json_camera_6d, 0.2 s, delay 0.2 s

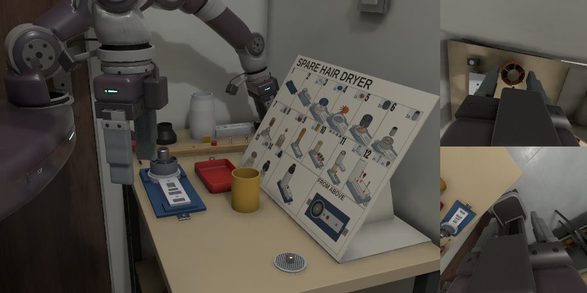R -113 21 588, 1 94 35, -22 34 -91, 71. L 139 -75 1251, 28 86 42, 32 33 -89, 61. Base. Camera 429, 0 -94 -35
{"right": {"position": [-0.113, 0.021, 0.588], "rotation": [0.975, 0.072, -0.211, -0.223, 0.344, -0.912], "gripper": 0.071}, "left": {"position": [0.139, -0.075, 1.251], "rotation": [0.905, -0.383, 0.183, 0.319, 0.329, -0.889], "gripper": 0.061}, "base": [0.000, 0.000, 0.000]}

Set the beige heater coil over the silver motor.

{"right": {"position": [-0.113, 0.021, 0.588], "rotation": [0.975, 0.072, -0.211, -0.223, 0.344, -0.912], "gripper": 0.071}, "left": {"position": [0.140, -0.075, 1.251], "rotation": [0.906, -0.382, 0.181, 0.318, 0.336, -0.886], "gripper": 0.039}, "base": [0.000, 0.000, 0.000]}
